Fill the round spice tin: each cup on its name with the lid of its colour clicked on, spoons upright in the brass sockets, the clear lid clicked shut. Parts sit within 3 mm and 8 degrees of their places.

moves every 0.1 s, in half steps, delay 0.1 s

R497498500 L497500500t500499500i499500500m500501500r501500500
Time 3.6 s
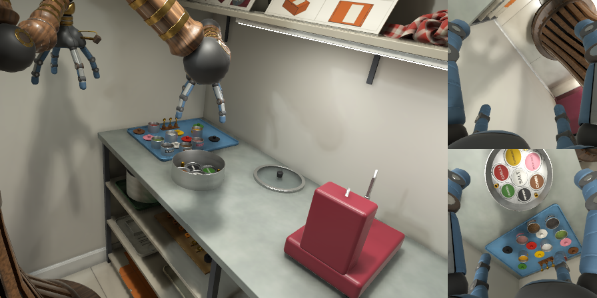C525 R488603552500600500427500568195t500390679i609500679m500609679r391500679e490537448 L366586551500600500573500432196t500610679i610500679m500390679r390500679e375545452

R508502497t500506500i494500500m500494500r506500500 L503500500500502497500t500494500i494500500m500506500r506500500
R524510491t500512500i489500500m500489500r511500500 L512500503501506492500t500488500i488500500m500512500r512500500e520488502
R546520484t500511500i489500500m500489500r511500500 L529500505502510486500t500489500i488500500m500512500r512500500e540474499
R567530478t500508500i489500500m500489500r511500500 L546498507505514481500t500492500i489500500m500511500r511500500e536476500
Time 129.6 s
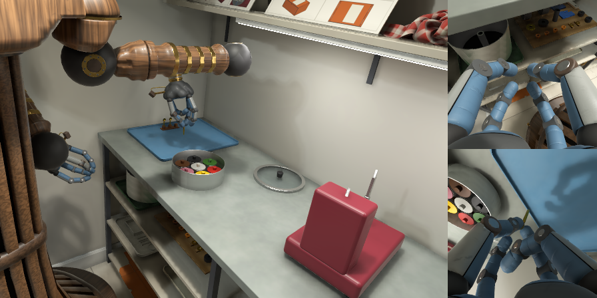C525 R470633589527594479564499577000t500489679i474500621m500508678r460500679e511547523 L379683554584549522551440439029t500525678i524500678m500476678r476500678e384617464

R521498401496560501500e540496428
R521498401499558503500e542506417
R522500399499556503500e542506406
R524500398498556501500
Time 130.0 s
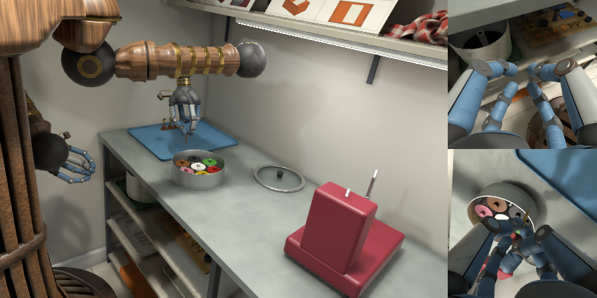C525 R475633567514594470591500542000t500489679i474500621m500508678r460500679e520544506 L379683554584549522551440439029t500525678i524500678m500476678r476500678e384617464

R523500396498554501500
R523498396498550501500
R521498395498546501500e522500382
R522498397498540501500e515496380
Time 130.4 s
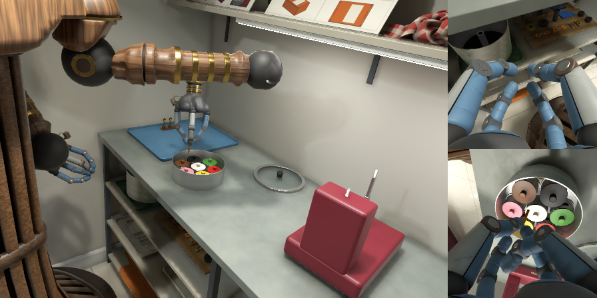C525 R481633543501594466600500503000t500489679i474500621m500508678r460500679e528545481 L379684554584549522551440439029t500525678i524500678m500476678r476500678e384617464

R520500404498532501500e508492389
R518502415498524501500e501498400
R512508437498514501500e498502430
R506510461e498504458
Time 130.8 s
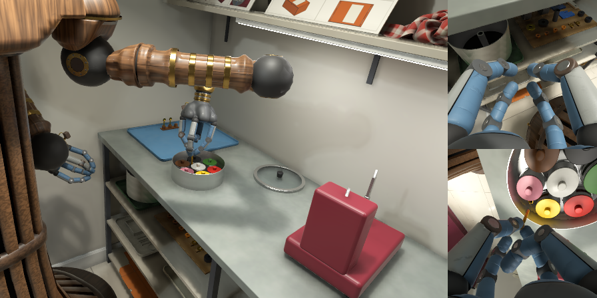C525 R485634523493594467598501481000t500489679i474500621m500508678r460500679e530544456 L379684554584549522551440439029t500525678i524500678m500476678r476500678e384617465

R502504484
hold
R497498499
R497498499499500498500
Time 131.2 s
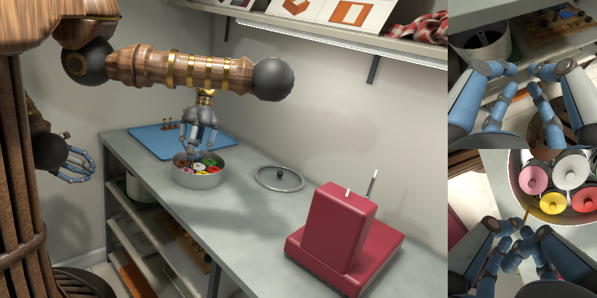C525 R486635520492594466598501480000t500489679i474500621m500508678r460500679e530544450 L379684554584549522551440439029t500525678i524500678m500476678r476500678e384617465

hold
hold
R500516500 Le503508497
R501534502
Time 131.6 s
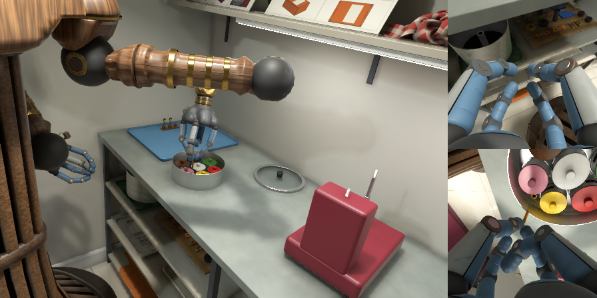C525 R486635520493594466598500480000t500489679i474500621m500508678r460500679e530544451 L379684554584549522551440439029t500525678i524500678m500476678r476500678e384617465

R500546500
R500550500
R497544499502500499500
R497530499
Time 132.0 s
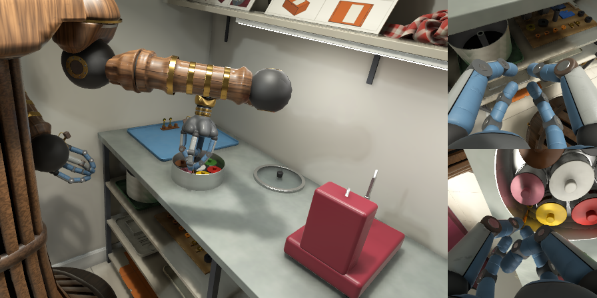C525 R486646520493594466598500480000t500489679i474500621m500508678r460500679e530551452 L379684554584549522551440439029t500525678i524500678m500476678r476500678e384618464

R497522499
R497520499
R500518500
R500516500
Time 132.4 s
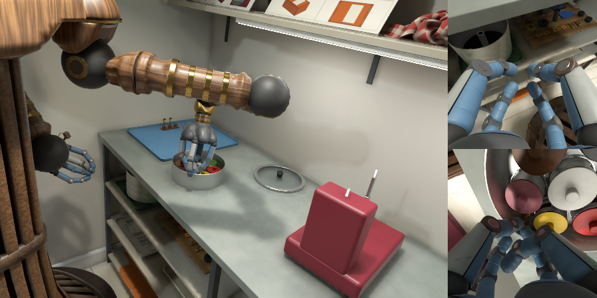C525 R487652520493594466598500480000t500489679i474500621m500508678r460500679e530555452 L379684554584549522551440439029t500525678i524500678m500476678r476500678e384618464

R497510499
hold
hold
hold
Rt500491500m500506501
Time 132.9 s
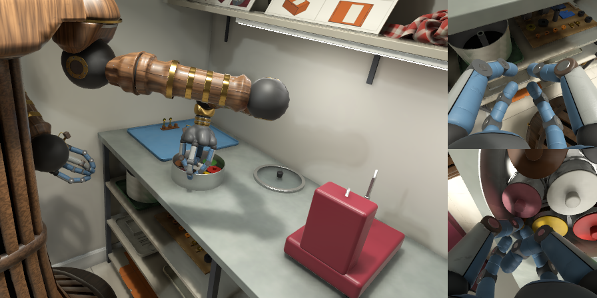C525 R487654520493594467598500480000t500489679i474500621m500508678r460500679e529557452 L379684554584549522551440439029t500525678i524500678m500476678r476500678e384618464

hold
Rt500491500
Rt500498500m500505501
Rt500504500m500502500
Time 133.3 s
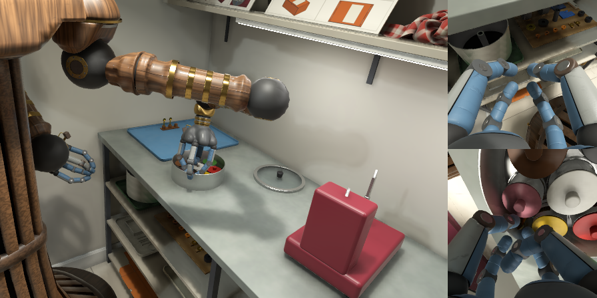C525 R487654520493594467598500480013t500480679i474500621m500513678r460500679e529557452 L379684554584549522551440439029t500525678i524500678m500476678r476500678e384618464

Rt500508499
Rt500505500
Rt500501500
Rm500500501
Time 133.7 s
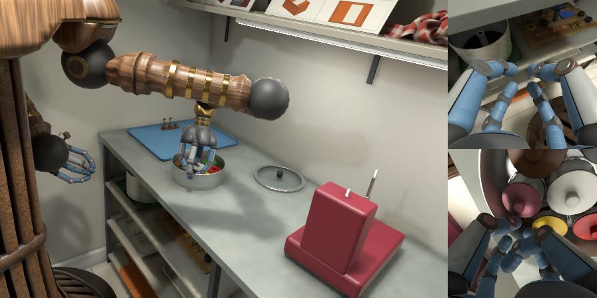C525 R487654520493594467598500480009t500486678i474500621m500515678r460500679e529557452 L379684554584549522551440439029t500525678i524500678m500476678r476500678e384618464

hold
hold
hold
hold
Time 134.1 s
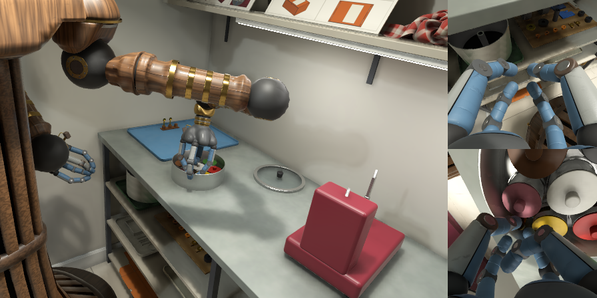C525 R487654520493594467598500480010t500485679i474500621m500515679r460500679e529557452 L379684554584549522551440439029t500525678i524500678m500476678r476500678e384618464

R497480499e501480502
R497460499e501472497
R496446501500496500500e501470497
R495440509500492500500e502466506
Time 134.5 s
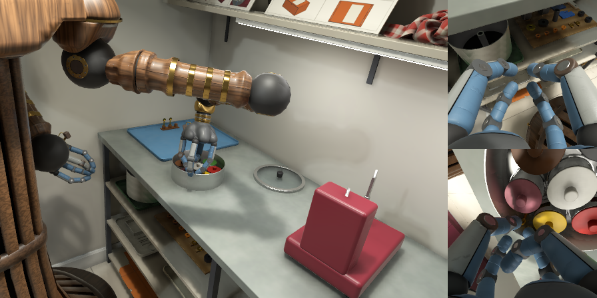C525 R487650520493594467598500480010t500485679i474500621m500515679r460500679e530553452 L379684554584549522551440439029t500525678i524500678m500476678r476500678e384618464

R488446530500486500500
R481460555500478500500
R473476578499468498500
R468488592499460498500
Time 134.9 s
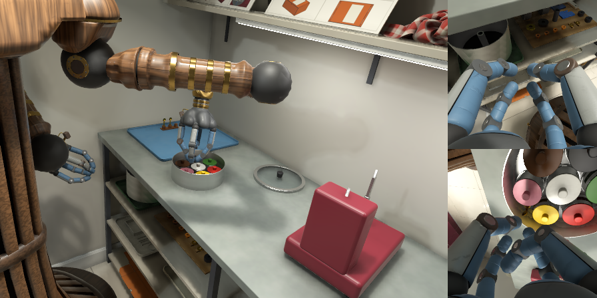C525 R485638527497594467600500491010t500485679i474500621m500515679r460500679e530547460 L379684554584549522551440439029t500525678i524500678m500476678r476500678e384618464

R464494600500454500500
R465496598500452500500e478496618
R466498593500448500500e470492615
R466498593502446499500
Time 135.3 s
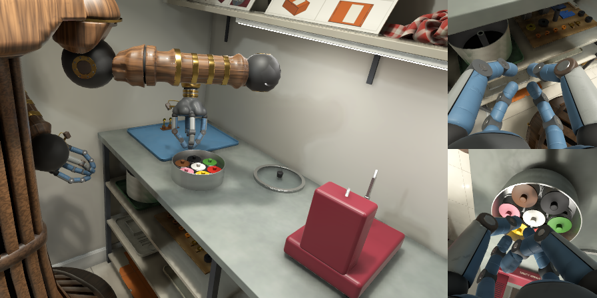C525 R478637549508594467597500525010t500485679i474500621m500515679r460500679e527547487 L379684554584549522551440439029t500525678i524500678m500476678r476500678e384618464

R468498592502444499500
R468498588502444499500
R467498586502444499500e462492577
R469498585502444499500e459490575
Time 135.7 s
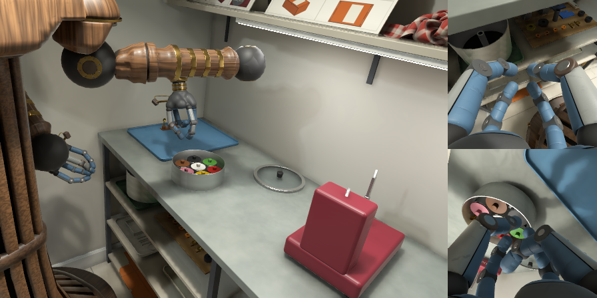C525 R472637570521594473577501563010t500485679i474500621m500515679r460500679e519547509 L379684554584549522551440439029t500525678i524500678m500476678r476500678e384617464

R471498585502444499500e462492562
R470498583502444499500e464496555
R471498585502444499500e464496551
R471496585502444499500e465492546
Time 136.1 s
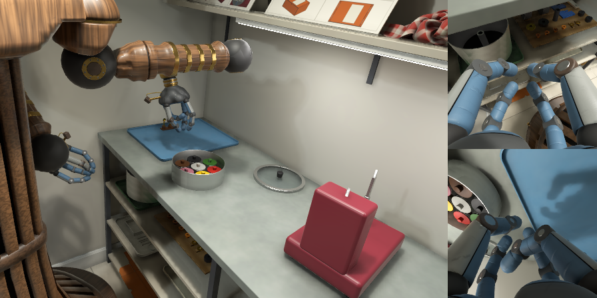C525 R466637590531594484543501590010t500485679i474500621m500515679r460500679e509545524 L379684554584549522551440439029t500525678i524500678m500476678r476500678e384618464

R471498585502444499500e467494541
R471498589503444501500e466496539
R470498592503444501500
R470498593504446499500
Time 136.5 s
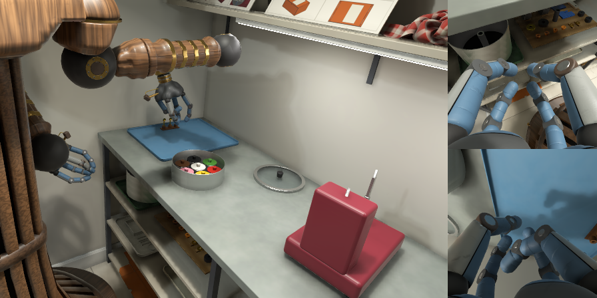C525 R460637610534594499501501600010t500485679i474500621m500515679r460500679e501543535 L379684554584549522551440439029t500525678i524500678m500476678r476500678e384618464

R469498596504448499500
R469498596503450501500e463508536
R471498595503456501500e460504535
R472500593503460501500e456508537
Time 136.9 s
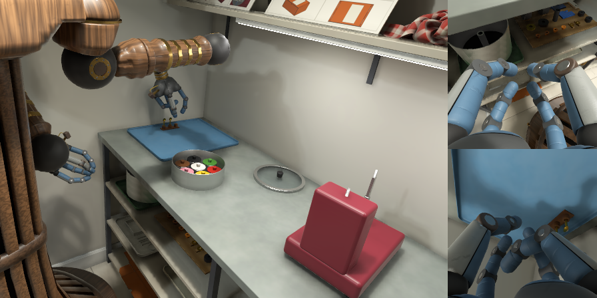C525 R453637632532594512461501592010t500485679i474500621m500515679r460500679e492544544 L379683554584549522551440439029t500525678i524500678m500476678r476500678e384617464

R473506588502468499500
R477508578504476499500
R482516552504486500500
R492518529
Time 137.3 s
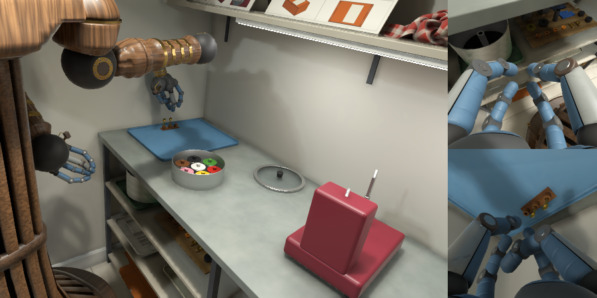C525 R447638652528594520439501579010t500485679i474500621m500515679r460500679e481547553 L379684554584549522551440439029t500525678i524500678m500476678r476500678e384618464

R498512512
R500504500
hold
R499498498500500500500
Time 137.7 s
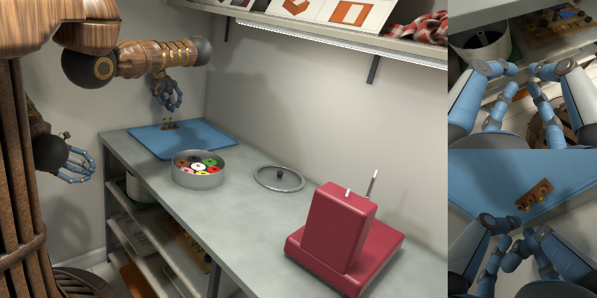C525 R446641657527594522438500578010t500485679i474500621m500515679r460500679e478550554 L379684554584549522551440439029t500525678i524500678m500476678r476500678e384618464

hold
hold
R499514498
R499530498500502500500
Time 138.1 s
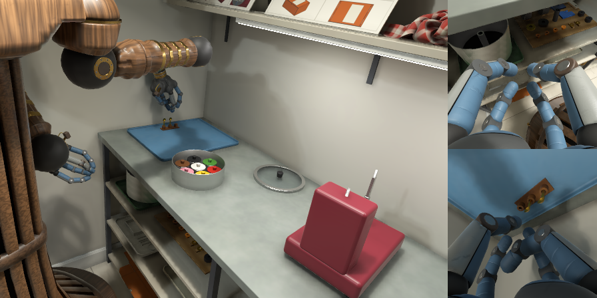C525 R446641657527594522438500578010t500485679i474500621m500515679r460500679e479550554 L379684554584549522551440439029t500525678i524500678m500476678r476500678e384618464

R499542498e490524506
R499546498e490524506
R499536498
R497522499
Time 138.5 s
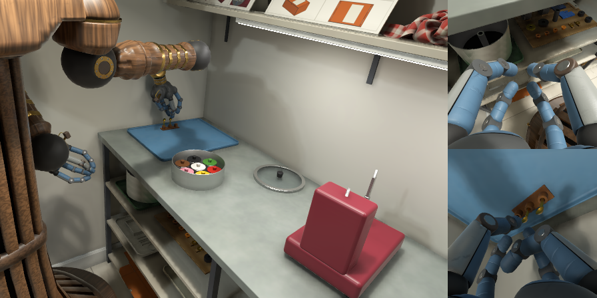C525 R446650656527594521438500579010t500485679i474500621m500515679r460500679e477555555 L379684554584549522551440439029t500525678i524500678m500476678r476500678e384618464

R497508499
hold
hold
Rt500505500m500491497
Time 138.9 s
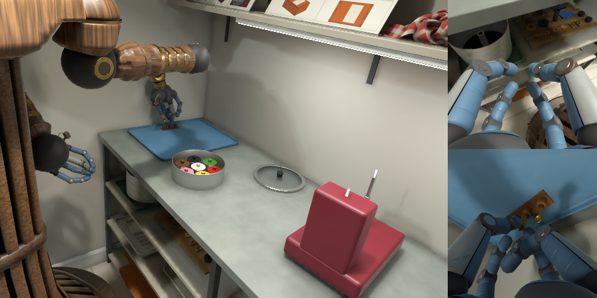C525 R446653656527594521438500579010t500485679i474500621m500515679r460500679e477557555 L379684554584549522551440439029t500525678i524500678m500476678r476500678e384618464

hold
Rm500492497
Rt500504499m500492496
Rt500506499m500489494
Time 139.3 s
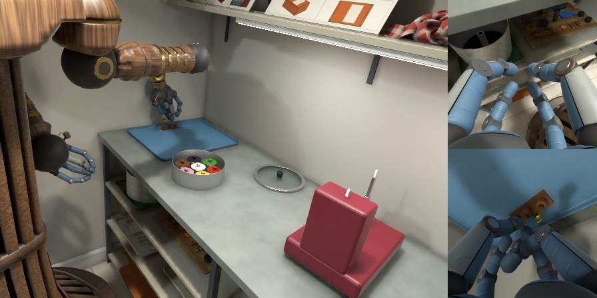C525 R446653656527594521438500579001t500488680i474500621m500509678r460500679e477557555 L379684554584549522551440439029t500525678i524500678m500476678r476500678e384618464

Rt500508497m500487492
Rt500509496m500487492
Rt500511493
Rt500511492m499487492
